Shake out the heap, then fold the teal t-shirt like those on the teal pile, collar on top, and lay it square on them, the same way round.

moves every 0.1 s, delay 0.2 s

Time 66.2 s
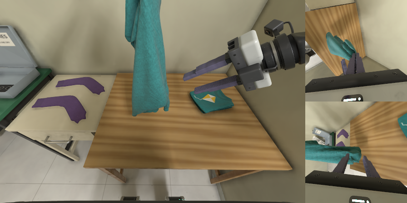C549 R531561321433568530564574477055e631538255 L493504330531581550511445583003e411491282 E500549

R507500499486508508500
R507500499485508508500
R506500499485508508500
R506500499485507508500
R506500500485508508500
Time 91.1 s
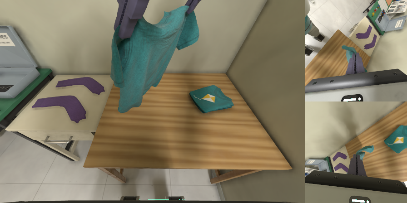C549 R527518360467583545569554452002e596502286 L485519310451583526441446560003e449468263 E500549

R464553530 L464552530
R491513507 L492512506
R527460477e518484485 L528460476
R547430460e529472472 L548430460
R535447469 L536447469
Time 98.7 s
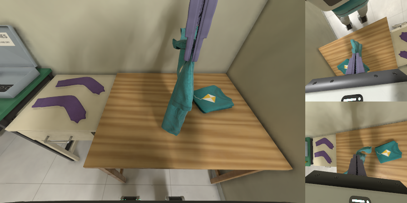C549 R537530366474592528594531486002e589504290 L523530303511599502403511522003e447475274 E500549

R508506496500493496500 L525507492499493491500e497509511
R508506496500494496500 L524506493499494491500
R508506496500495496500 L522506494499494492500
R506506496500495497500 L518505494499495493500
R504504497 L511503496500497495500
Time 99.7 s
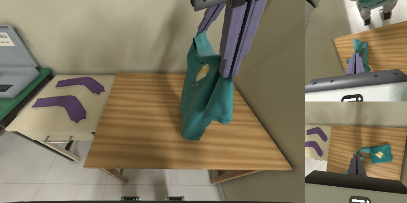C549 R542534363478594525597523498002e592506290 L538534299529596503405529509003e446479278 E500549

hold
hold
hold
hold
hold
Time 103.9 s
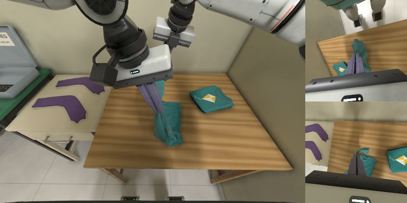C549 R506571365479593529597522500002e577520299 L501571301532595501405531508003e407493282 E500549

R474525501502499502500 L473526501e476515495
R473525502502499501500 L473526501499500499500e476516494
R473526502502500501500 L473525501
R473525501503500501500 L473525502
R474525501503499502500 L474525502500500500500
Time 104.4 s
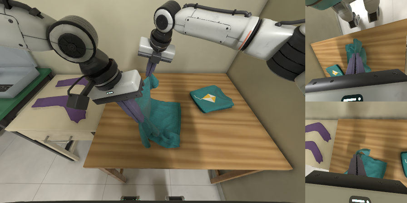C549 R491585366476592532597525501002e568527302 L487585302533594501406533508003e395501279 E500549

R475524501503499502500 L475524501499500499500
R475524501503499502500 L475523501
R475523501502499502500 L475523501
R477523501502499502500 L476523501499500499500e479524488
R477521502503499502500 L477522502e479525487
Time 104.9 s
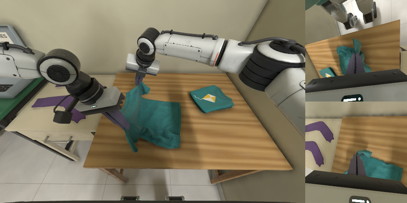C549 R477599367473589536596527504002e558535303 L473599303534594499406534508003e384511274 E500549

R477521501503499502500 L477521502e482525487
R479520501502499502500 L479520501500500500500e485522487
R480519501502499502500 L480519501499500499500e487516487
R481518501502499502500 L481518501
R482516501502500502500 L482517501
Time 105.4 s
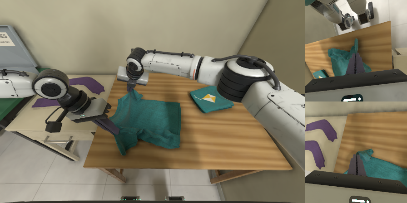C549 R465611367470587539595531506002e547543301 L460611303536593498407536508003e375524267 E500549

R485515501502500501500 L484515501500499500500e492515489
R491509500 L491509501
L497503500
L500499500500500500500
hold
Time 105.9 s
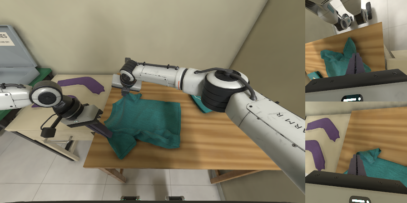C549 R457618368468585541594532507002e541547300 L453618304537593498407537507003e372529263 E500549

hold
hold
hold
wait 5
R499505500 L499506500
R498511500501500500500 L499511500
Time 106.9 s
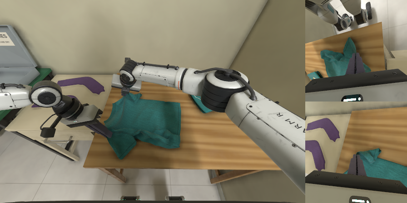C549 R457618368468585541594532507002e541547300 L453617303537593498407537507003e372529262 E500549

R498515500 L498515500
R498516500 L498516500
R498517500e495506496 L498516500
R498517500501500500500 L499516500
R498514500 L498515500
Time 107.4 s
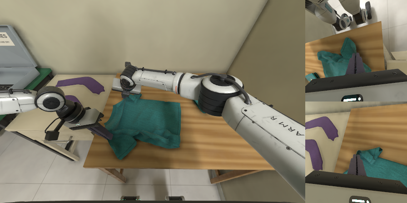C549 R457624368468585541594532508002e538551298 L452624303537593498407537507003e372531264 E500549

R498512500 L499512500
R500508500 L499507500
hold
hold
hold
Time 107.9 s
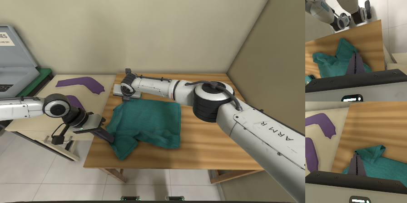C549 R456631368468585542594532508002e536554297 L451631303537593498407537507003e373533265 E500549

R500499501500500500528 L500500500500500500527
hold
hold
hold
hold
hold
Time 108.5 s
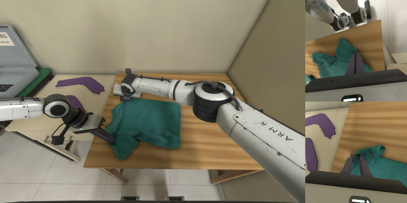C549 R456630368468585542594532508030e536554297 L451631303537593498407537507030e373533265 E500549

hold
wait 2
R500488498500500500503 L494489501500500499503
R500476495500500500504 L489479501500500499505
R500470494 L487475500
R500471493500500500505 L488476501500501501500
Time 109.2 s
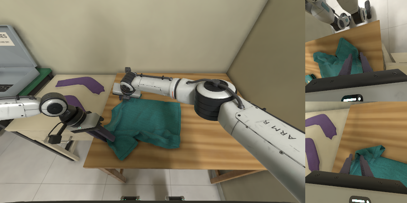C549 R456625367468585542594532508030e539550298 L449626304538592498408538507030e371533261 E500549

R503474492498501499500 L490478500499500502500
R507476489495501497500 L492480500499499503500
R514477488494502496500e508478504 L493481500500499504500
R521477486493502496500e514478505 L494481499500500505503
R530477485492503495500 L495482499500500505500
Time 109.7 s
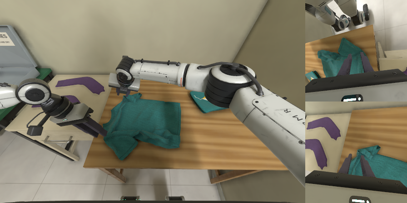C549 R459611362472588539596529504035e544541301 L444614304534594498406534506035e368530256 E500549

R536478484492503495503 L495483499500499505500
R541480483492503495500 L495484498500499505500
R545482481492503495504 L495485498500499505500
R547486481492503495500 L495487499500499505500e502489501
R546489481492503495500e533488497 L495488499500499505500e503491503
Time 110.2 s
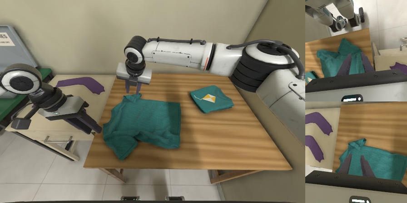C549 R479600353481594527598521496035e560532303 L441605303525597499403525505038e368526255 E500549

R543493481492502495500e531489496 L495490500500499505500e502493502
R541496482493502496500 L496492500500499505500
R540498482494502497500 L496493500500500504500
R539497483495501497500 L495492500500500504500
R538498482496501497500 L495493500500499504500
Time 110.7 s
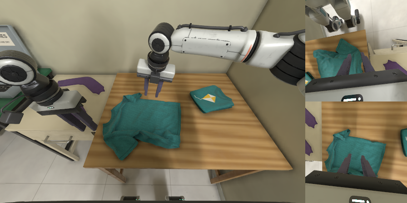C549 R502595343489598516599513489039e578527300 L438599303516599499401516503038e369522256 E500549

R538498482496502497500e530495489 L495493500500499504500
R539499483496502497500e529496488 L496494500500500503500
R538499483495501497500e528498487 L496495500500500503500
R537499483495501498500e527499486 L496495500500499504500
R536499484496501498500e528500484 L496495500500499504500
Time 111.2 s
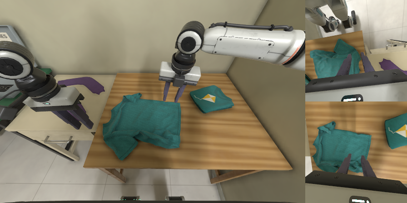C549 R523594333494599510599507486039e595526294 L436596303510599500401510502038e370520257 E500549

R535499483497501498500e525500484 L496496500500499503500
R533499484497501497500e523500484 L496498501500499503500
R532499486496501497500e521499484 L496498501500500503500
R531500486496501498500 L497499500500500503500
R529500487497501498500 L498499500501500503500
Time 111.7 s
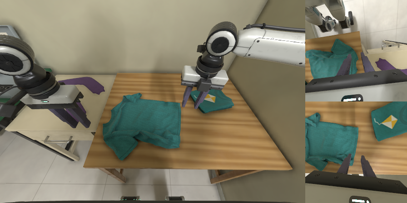C549 R544594324498600503599502484039e609526285 L433594303503600500400503501038e371518258 E500549

R526500488498501498500 L498499500
R515500493 L498500500500499501500
hold
hold
hold
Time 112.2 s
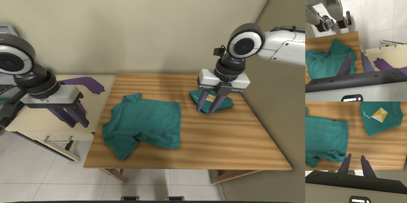C549 R552594320500600501598500483039e616526278 L433594303501600500400501500038e372517259 E500549

R500500500499505500500 L502500503500506500506
R500500499499509500500 L503500506500511500510
R499501499500511500500 L503501508500513500500
R498501498500512500500 L503501508500513500515
R498501497500513500500 L504502509500514500500
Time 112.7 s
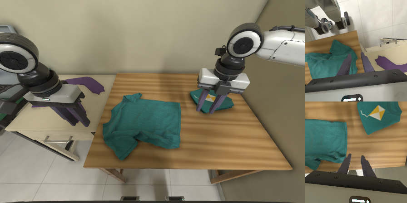C549 R552594319500600500596500472039e615527279 L433594305501600500401501513048e373517261 E500549

R497502496500513500500 L504503509500516500505
R496502496500514500500e500498500 L504504510500517500500
R495502495500515500500e498495501 L504504511500517500506
R495503495500515500500e499499501 L504504511500517500500
R494504494500515500500e498500502 L504505511501518500505
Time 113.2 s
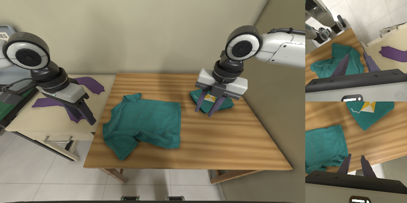C549 R550595317500600500585500448039e615526279 L436596310500600499409501542064e376517266 E500549

R493504493500516500500 L504506512501518500500
R491504492500516500500 L504508511500518500506
R491506491500516500500 L504509512500519500500
R491506491500517500500 L504509513500519500506e507501510
R490506491500517500500 L504510513501519500500e508501510
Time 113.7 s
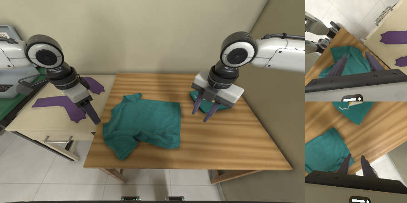C549 R546597313500600500566500425039e614526280 L438599316500600499429501570075e379518271 E500549

R489507491500516500500 L503511512500519500506e507502509
R488508490500516500500 L503511512500519500500
R488508490500517500500 L504511512501519500506
R488508489499516501500 L504512511501519500500
R488509489499515501500 L504513512500518500505
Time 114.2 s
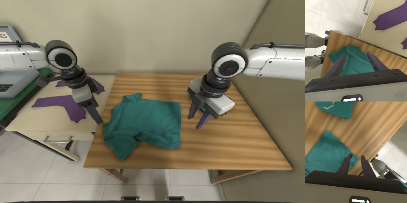C549 R540601308501600500539500408039e611527283 L440605323500600499459500591093e384520277 E500549

R488509490500515500500 L504513512500517500500
R488509490500515500500 L503513511500517500504
R488511490500515500500e491500507 L502515510500517500500
R488513490500514500500e489502508 L503517510501516499503
R486517489500513500500 L503521510501515499500
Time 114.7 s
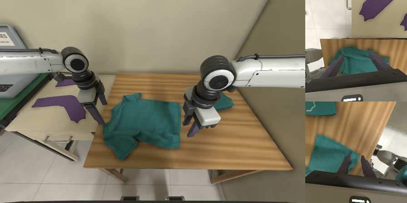C549 R534606302500600500511500401039e606528287 L441613329500600499491501600102e388524282 E500549

R484523488500512500500 L502524509500514500503
R484524489500511500500 L502526509500513500500e509511509
R485522490500510501500 L502524508501511500500e509508508
R491513494500506501500 L501514505501506500500
R497504498
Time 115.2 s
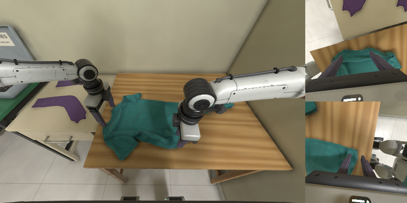C549 R525619296500600500488500401039e599534292 L443626334500600499518501598108e392530287 E500549

L500499500
R500500500
L499501500
L499503500
L500504500
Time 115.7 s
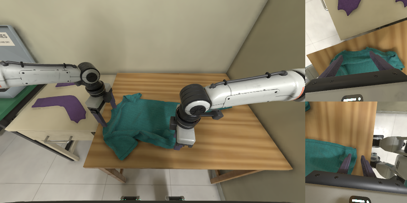C549 R525619296500600500488500401039e598535293 L443626335500600500518500598108e393530287 E500549

L500505500
L500505500
L500506500
L500506500
L500506500
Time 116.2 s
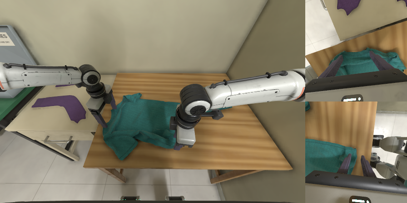C549 R525619296500600500488500401039e598535293 L443629335500600500518500598108e393532287 E500549

L500505500
L500505500
L499505500
L499505500
L500506500
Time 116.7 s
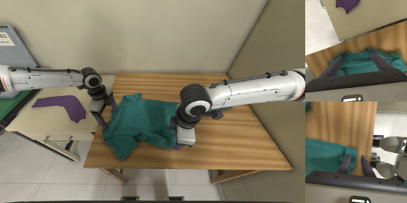C549 R525619296500600500488500401039e598535293 L443632335500600500518500598108e393533288 E500549

L500506500
L500505500
L500505500
L500505500
L500500500
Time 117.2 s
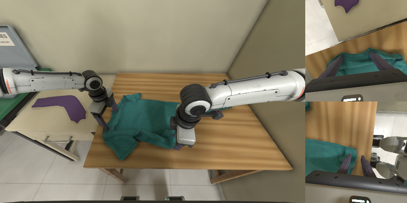C549 R525619296500600500488500401039e598535293 L443635335500600500518500598108e394535288 E500549

hold
hold
hold
hold
hold
hold
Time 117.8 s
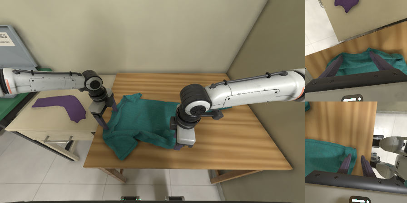C549 R525619296500600500488500401039e598535293 L443634335500600500518500598108e394535288 E500549

L499501500
L497501500
L495501500
L494501501
L494501501
L494502501
L494502501
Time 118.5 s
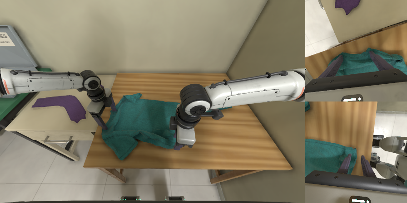C549 R525619296500600500488500401039e598535293 L440635335500600500518500598108e392535287 E500549

L494501501
L494501500
L494502500
L496502501500501501500
hold
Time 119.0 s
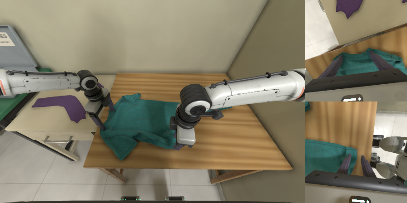C549 R525619296500600500488500401039e598535293 L438635335500600500518500598108e391535286 E500549

hold
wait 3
L499491500500500500497
L499481500500500500492
L501477500
L501479500500498500489
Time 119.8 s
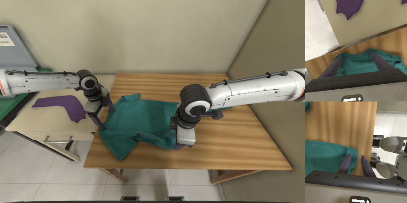C549 R525619296500600500488500401039e598535293 L437632335500600500519500598108e390533285 E500549

L501485499500494500500
R500500500500499500500 L503492496500490500492
R499500500500498500500 L506495493500487500500
R499501501500498500500 L509495489500485500492e500492499
R499501501500498500500 L512496484500484500500
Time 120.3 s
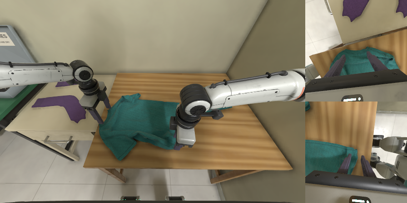C549 R525619296500600500489500401039e598535293 L438624334500600500508500600086e389530284 E500549

R499501501 L516496480500484500491
R498501501500499500500 L518497477499483500500
R498503501500498500500 L520497475499483500492
R499503501500498500500 L523498472500483500500
R499502501500498500500 L524498471500483500491
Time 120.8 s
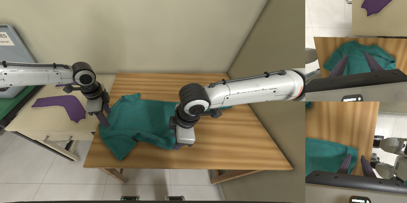C549 R524619297500600500491500400039e597535293 L446621324500600500477500597061e389527284 E500549

R499503500500498500500 L523498472500483499500
R499503500500498500500 L523499473499483499493
R499503500 L522500474499484500500e512496509
R499504501500499500500 L521500476499484500500
R500504500 L522502477500486500500
